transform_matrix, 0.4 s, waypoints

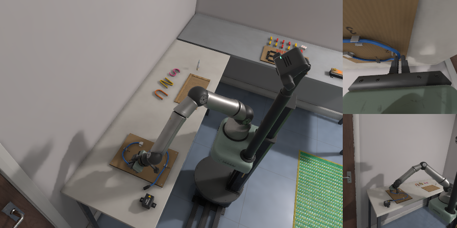R 520 483 53, 63 4 -78, -6 100 -1, 7. Base. Camera 138 1029 1276, 20 -61 -76, -92 -39 7
matrix: -0.775 -0.064 0.629 0.520 -0.053 0.998 0.036 0.483 -0.630 -0.005 -0.776 0.053; gripper: 0.007
base: 0.000 0.000 0.000

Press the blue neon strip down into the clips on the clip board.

matrix: -0.777 -0.309 0.549 0.514 -0.253 0.951 0.178 0.463 -0.577 0.000 -0.817 0.049; gripper: 0.000
